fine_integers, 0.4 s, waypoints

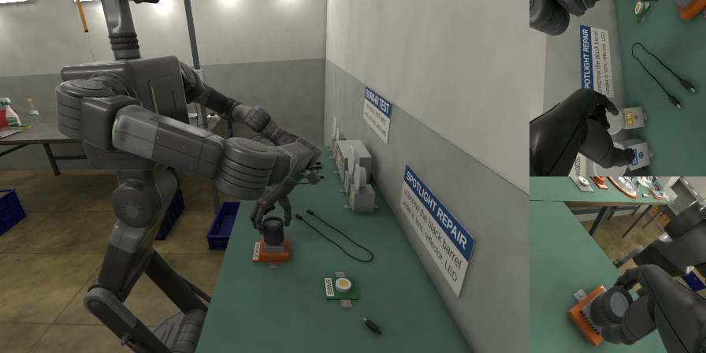R 339 -42 97, 1 -1 -100, -92 -39 0, 62, tips 14 7 125, 24 85 125, 5 85 126, -10 43 56, -22 41 51. L 423 219 172, 50 38 -77, -61 79 0, 41, tips 15 -8 125, 15 -85 125, 6 -44 74, -10 -40 66, -21 -39 60. Base. Camera 429 -756 587, -13 90 -42, 99 12 -6
33856,-4241,9704,26178,-17317,171,6236,1352,747,12464,2366,8487,12537,543,8479,12574,-1009,4330,5576,-2181,4134,5078,42272,21883,17200,-7950,23459,2814,4078,1523,-850,12465,1501,-8476,12542,594,-4380,7383,-984,-4023,6622,-2087,-3898,5967,0,0,0

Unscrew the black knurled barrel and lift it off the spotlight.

33832,-4314,9685,15362,-27402,93,6394,1452,747,12464,2362,8555,12540,644,8633,12572,-1004,4085,6341,-2086,3932,5725,42281,21826,17239,-7947,23459,2818,4048,1527,-912,12460,1504,-8497,12542,593,-4377,7461,-990,-4033,6640,-2056,-3896,5916,-7,1,1
